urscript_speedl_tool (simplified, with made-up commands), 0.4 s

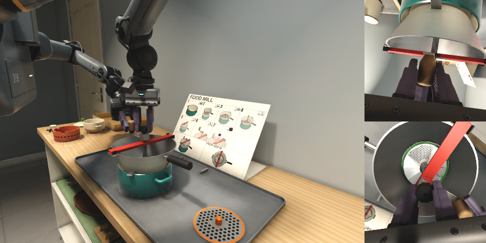R -115 176 609, 0 100 0, -100 0 6, 27. L -167 186 659, 43 53 -73, 86 0 51, 27. Base. Camera 381, 1 24 97, 100 -2 0

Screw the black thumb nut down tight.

right: speedl(in_tool([0.001, 0.002, 0.000, 0.00, 0.02, 0.97]), a=5)
right: rq_move(147)
left: speedl(in_tool([0.000, 0.000, 0.000, 0.00, 0.00, 0.00]), a=5)
left: rq_move(183)
set_base([0.000, 0.000, 0.000])
